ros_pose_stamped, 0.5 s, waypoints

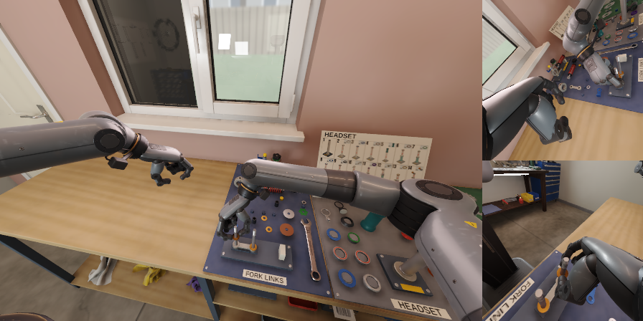R 405 72 75, -41 -22 -89, -27 96 -11, 8, tips 16 28 108, 25 62 109, 6 45 64, -13 42 57. L 469 266 232, 0 -1 -100, -73 68 -1, 13, tips 17 -25 108, 26 -67 109, 6 -44 75, -13 -40 67. Base. Camera 137 13 568, 81 12 -58, 15 -99 0
right_pose: {position: {x: 0.4051, y: 0.0721, z: 0.0753}, orientation: {x: 0.122, y: -0.963, z: 0.085, w: 0.224}}
right_gripper: {position: 0.0084}
right_thumb: {thumb_x: 0.0164, thumb_y: 0.0284, thumb_z: 0.1077}
right_index: {index_x: 0.0253, index_y: 0.0618, index_z: 0.1089}
right_middle: {middle_x: 0.0056, middle_y: 0.0449, middle_z: 0.0638}
right_ring: {ring_x: -0.0135, ring_y: 0.0423, ring_z: 0.0569}
left_pose: {position: {x: 0.4695, y: 0.2664, z: 0.2320}, orientation: {x: 0.397, y: -0.918, z: 0.005, w: 0.001}}
left_gripper: {position: 0.0132}
left_thumb: {thumb_x: 0.0170, thumb_y: -0.0254, thumb_z: 0.1080}
left_index: {index_x: 0.0258, index_y: -0.0667, index_z: 0.1093}
left_middle: {middle_x: 0.0056, middle_y: -0.0436, middle_z: 0.0750}
left_ring: {ring_x: -0.0131, ring_y: -0.0403, ring_z: 0.0666}
base: {forward: 0.0000, left: 0.0000, turn_left: 0.000}

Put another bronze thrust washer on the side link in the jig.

right_pose: {position: {x: 0.4044, y: 0.0720, z: 0.0326}, orientation: {x: 0.122, y: -0.963, z: 0.084, w: 0.223}}
right_gripper: {position: 0.0000}
right_thumb: {thumb_x: 0.0194, thumb_y: 0.0354, thumb_z: 0.1047}
right_index: {index_x: 0.0253, index_y: 0.0555, index_z: 0.1059}
right_middle: {middle_x: 0.0056, middle_y: 0.0450, middle_z: 0.0638}
right_ring: {ring_x: -0.0135, ring_y: 0.0433, ring_z: 0.0559}
left_pose: {position: {x: 0.4694, y: 0.2661, z: 0.2316}, orientation: {x: 0.398, y: -0.917, z: 0.005, w: 0.002}}
left_gripper: {position: 0.0141}
left_thumb: {thumb_x: 0.0179, thumb_y: -0.0254, thumb_z: 0.1070}
left_index: {index_x: 0.0258, index_y: -0.0667, index_z: 0.1094}
left_middle: {middle_x: 0.0056, middle_y: -0.0443, middle_z: 0.0748}
left_ring: {ring_x: -0.0131, ring_y: -0.0402, ring_z: 0.0667}
